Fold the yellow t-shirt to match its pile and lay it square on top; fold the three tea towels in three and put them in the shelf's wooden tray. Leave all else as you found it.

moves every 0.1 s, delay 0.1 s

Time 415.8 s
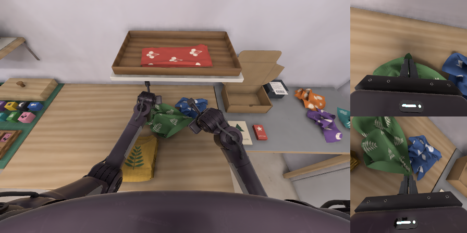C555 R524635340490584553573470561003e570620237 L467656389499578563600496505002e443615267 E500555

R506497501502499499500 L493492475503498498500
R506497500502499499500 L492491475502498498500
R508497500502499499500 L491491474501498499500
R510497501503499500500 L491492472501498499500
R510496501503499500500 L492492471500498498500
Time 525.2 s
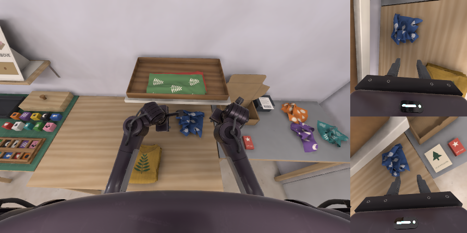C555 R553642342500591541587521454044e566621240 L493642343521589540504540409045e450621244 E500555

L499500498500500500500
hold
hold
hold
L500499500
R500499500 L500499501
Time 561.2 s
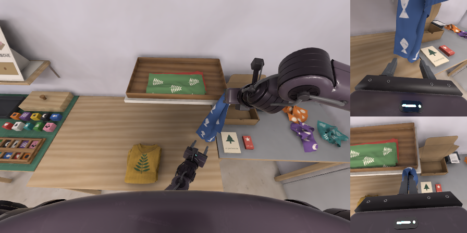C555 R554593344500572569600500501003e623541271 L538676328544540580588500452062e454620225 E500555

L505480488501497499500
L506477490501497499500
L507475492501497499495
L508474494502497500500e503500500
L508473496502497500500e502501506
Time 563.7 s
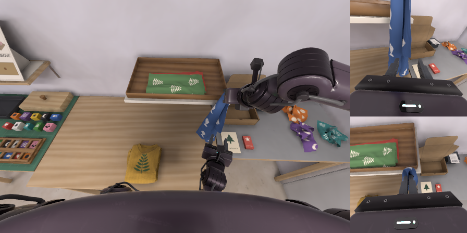C555 R554593344500572569600500501003e623541272 L552640321533534588594500465051e454618256 E500555

L502495498500499500497e505489527
L505487499e511489521
L505486499500499500500e511492513
Le506496506
hold
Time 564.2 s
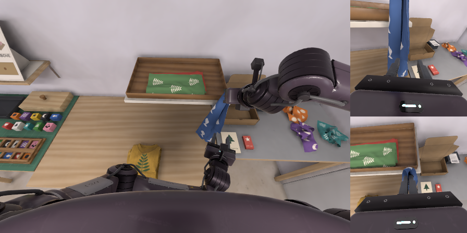C555 R554593344499572569600500501003e623541271 L553637321532534588594500466048e457613268 E500555

hold
hold
hold
L500499499
hold
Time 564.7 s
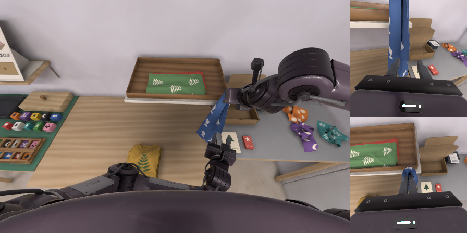C555 R554593344500572569600500501003e623541272 L553636321532535588594500466048e457613269 E500555

hold
hold
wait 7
L498500502
L497502505
L496503508
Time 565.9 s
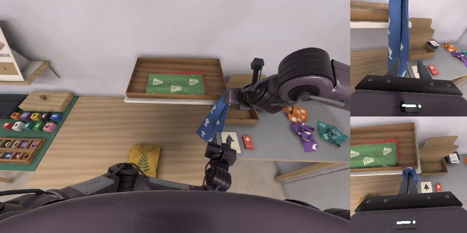C555 R554593344500572569600500501003e623541272 L553636321532535588594500466048e457613269 E500555

L496504510
L498504512
L499504512
L500504511
L501504511
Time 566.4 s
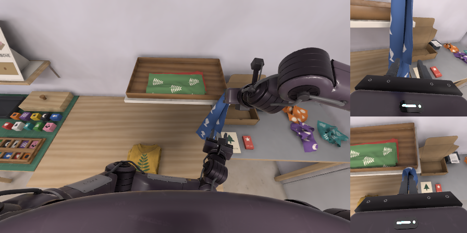C555 R554593344500572569600500501003e623541272 L553639328532535588594500466048e455612270 E500555

L502504510
L502503507
L500501504
hold
hold
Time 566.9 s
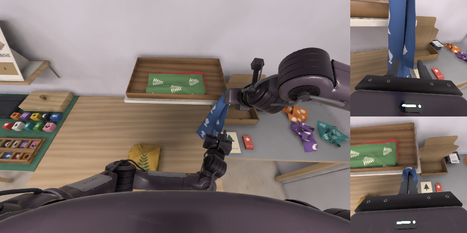C555 R554593344500572569600500501003e623541271 L554641333532535588594500466048e456612271 E500555

L499499498501500500489
hold
hold
hold
L499499499500500500492
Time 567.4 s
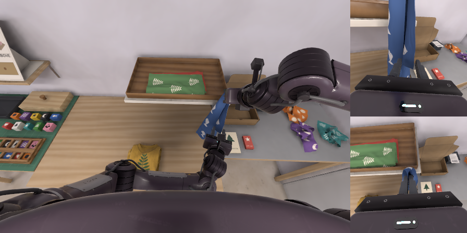C555 R554593344500572569600500501003e623541272 L554641333532534588594500466037e456612271 E500555

hold
L498498499500500500490
hold
L499499499
L499499499500500499491
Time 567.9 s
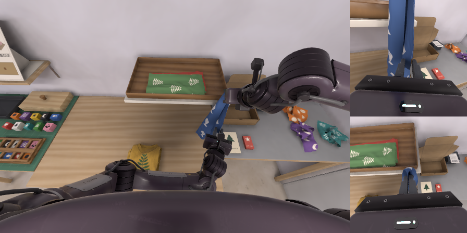C555 R554593344500572569600500501003e623541271 L554641333532534588594500466019e456612271 E500555

hold
L499500498500500500500
L499499498500500500495e502498504
L499499499500500500495
hold
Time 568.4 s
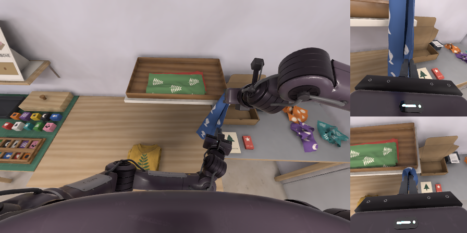C555 R554593344500572569600500501003e623541272 L554641333532534588594500466002e456612271 E500555

hold
hold
hold
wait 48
L495499498500501502500
R498499499501500500500 L491498497500502505500
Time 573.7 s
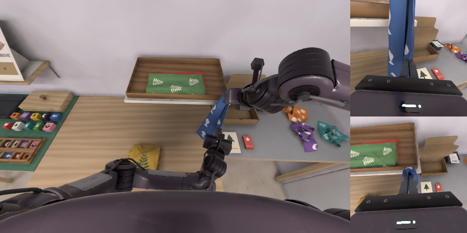C555 R554593344500572569600500501003e623541271 L554641333532534588594500466002e456611272 E500555

L489497497501503506500
R498499498501500500500 L488497497501503507500
L488497497500503507500
R499499499501500500500 L487496497500503508500
L486496497501503509500
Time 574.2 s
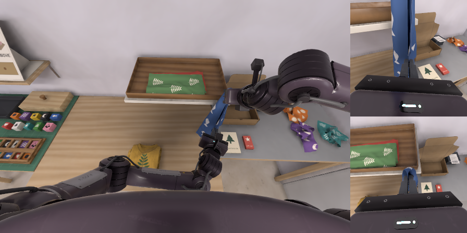C555 R554593344499571570600500501003e623541271 L549640332532538587592511461002e450611274 E500555

R499499499502500500500 L485495498501504509500
L484493498500504509500
R498499498501500500500 L483493498500504509500
R498499499502500500500 L483493498501504510500e485492511
L482492499501504511500e485490512
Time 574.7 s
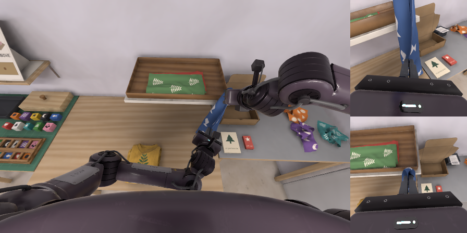C555 R554593344499570572600500501003e623542270 L541638331532543585585526455002e442609278 E500555

R499499499501500499500 L482490500500505511500e484490511
R498499498502500500500 L481489500500505511500
R498499499502500500500 L480487500501504511500
R499499499502500500500 L480485500501505511500
L480483501500505512500
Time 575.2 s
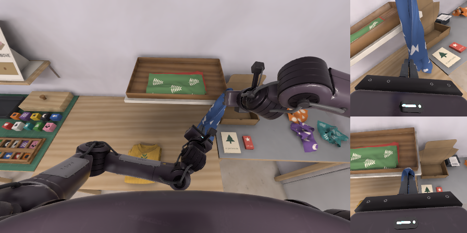C555 R554593344499567574600500501003e624542270 L531632331529549582573544448002e433603284 E500555

R498499499502500500500 L480482502500505512500
L481481503501505511500
R498500499502500500500 L482481503501505511500
L483481502501504512500
R499499498502500500500 L484482502500504512500
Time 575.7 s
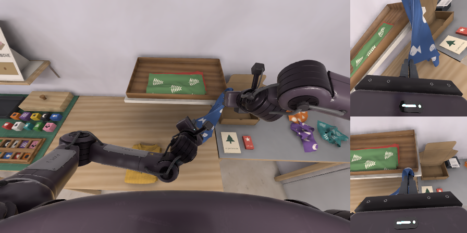C555 R554594344499565576600500500003e624543269 L521623333526554580556559441002e424595289 E500555

R499499498 L486482503500505511500
R498499498501500500500 L486482502500505511500
R498499499502500499500 L486482502501505511500
L487482504501504510500
R498499499501500500500 L489483505501504510500
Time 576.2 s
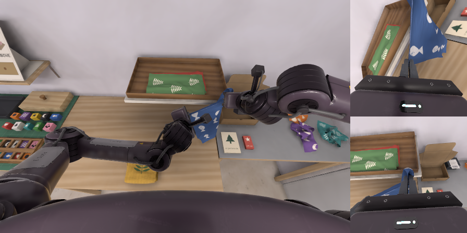C555 R553594344500563578600500500002e625544268 L513613335521559578536569438002e418592290 E500555

R499499499502500500500 L490483504500504510500
R499499499 L490484504500504510500
R498499499501500500500 L491484504501504509500
R498499499501500500500 L491484504501503508500
R498499499501500500500 L492485504500503508500
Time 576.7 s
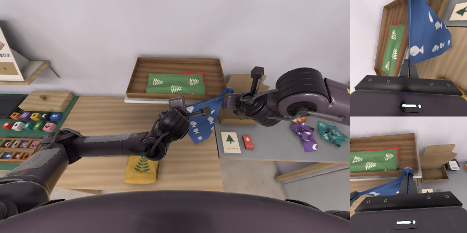C555 R553594345500561579600500501002e625544268 L508604339515562577517575436002e416593288 E500555

R499499498501500500500 L493486504500503507500
R499499498502500500500 L494487504501503507500
R499499499 L494488503501503506500
L495489502500502505500
L497494501500501503500
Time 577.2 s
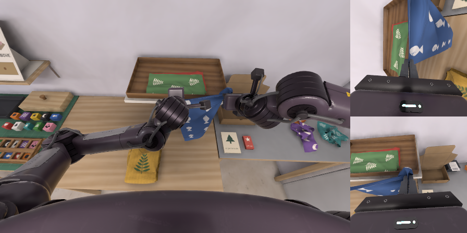C555 R553594345499559581600500501003e625545266 L505597342511564576503577436002e418593288 E500555

hold
hold
hold
hold
hold
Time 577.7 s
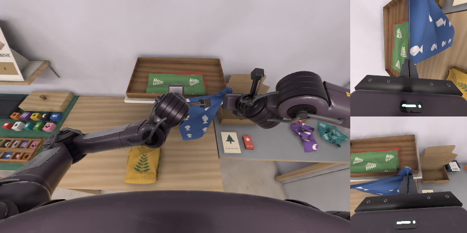C555 R553594345499559581600500501003e626545266 L504596342510564576500576436002e419593289 E500555

L499499497
R498498498
hold
hold
hold
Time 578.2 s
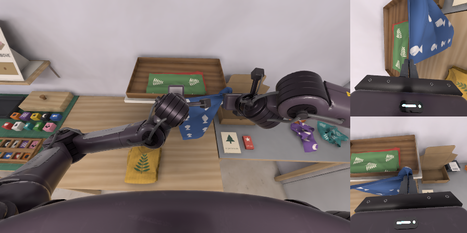C555 R553594344499559581600500501003e625545267 L504596342510564576500577436002e418593289 E500555

hold
hold
hold
hold
hold
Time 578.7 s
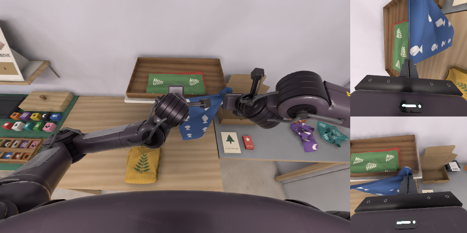C555 R553594344499559581600500501003e625545267 L504596342510564576500576436002e418593289 E500555

hold
B499500500
B493500500
R499499498 B483500500
B472500500
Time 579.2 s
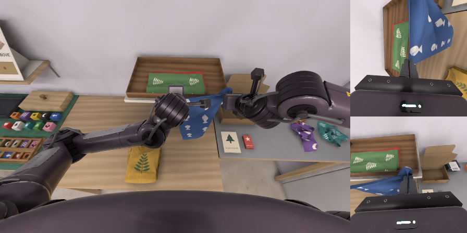C555 R553594344499559580600500501003e625544266 L504596341510564576501576435002e418593288 E500555

B462500500
B453500500
B445500500
B440500500
B437500500
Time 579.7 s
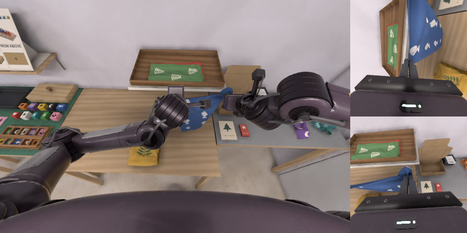C555 R553594344499559581600500501003e626544269 L504595341510564576500577436002e418592292 E500555

B436500500
B435500500
B436500500
B439500500
B444500500
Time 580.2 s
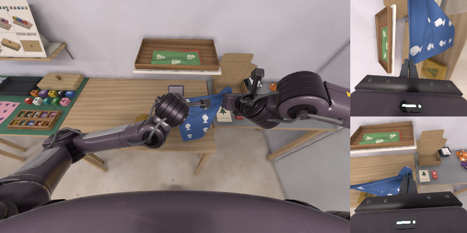C555 R553594344499559581600500501003e625545270 L504596342510564576500577436002e418593293 E500555

B451500500
B459500500
B468501500
B478501500
B488500500
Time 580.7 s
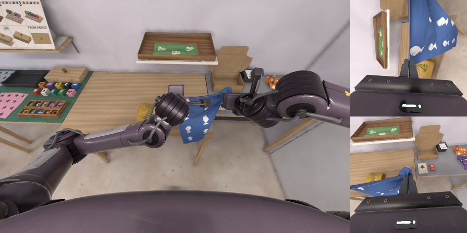C555 R553594346499559581600500501003e625545270 L504596343510564576500577436002e419594292 E500555

hold
hold
hold
hold
hold
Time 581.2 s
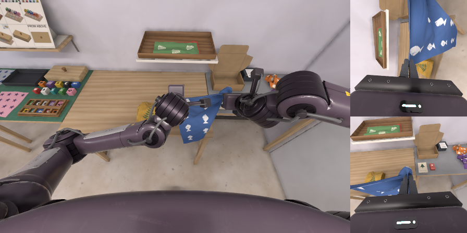C555 R553594345499559580600500501003e625545266 L504596342510564576500576435002e419593288 E500555

hold
hold
hold
hold
hold
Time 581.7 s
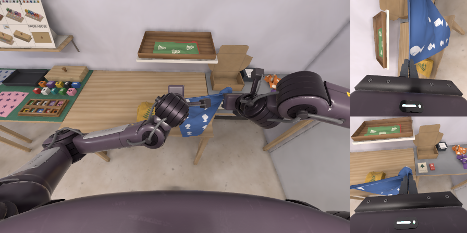C555 R553594345499559581600500501003e626545267 L504596342510564576500577436002e418593289 E500555

hold
hold
hold
hold
hold
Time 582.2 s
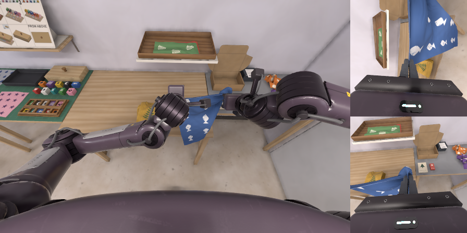C555 R553594344499559581600500501003e626545267 L504596342510564576500577436002e418593289 E500555

hold
hold
hold
hold
hold
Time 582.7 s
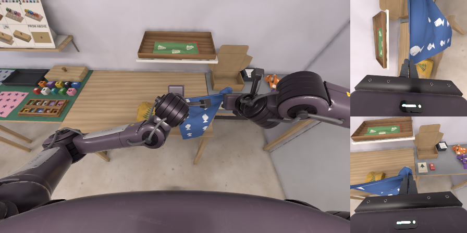C555 R553594344499559581600500501003e625545266 L504596342510564576500576436002e418593289 E500555

hold
hold
hold
hold
hold
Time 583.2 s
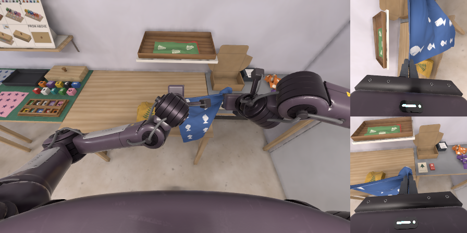C555 R553594344499559581600500501003e626545266 L504596342510564576500576436002e418593289 E500555

hold
hold
hold
hold
hold
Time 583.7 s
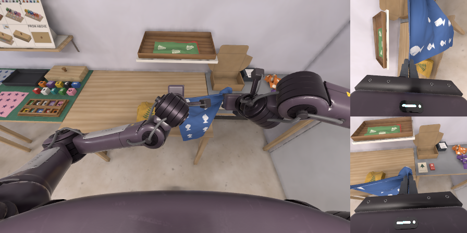C555 R553594344499559581600500501003e626545266 L504596342510564576500576436002e418593289 E500555

hold
hold
hold
hold
hold
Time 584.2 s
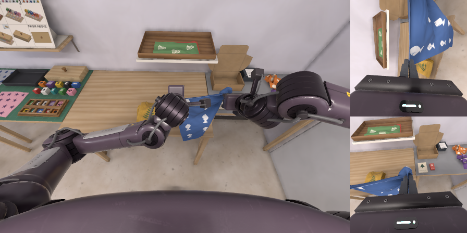C555 R553594344499559581600500501003e626545266 L504596342510564576500576436002e418593289 E500555

hold
hold
hold
hold
R498505498 L498506498
R497512497 L498512498499500500500
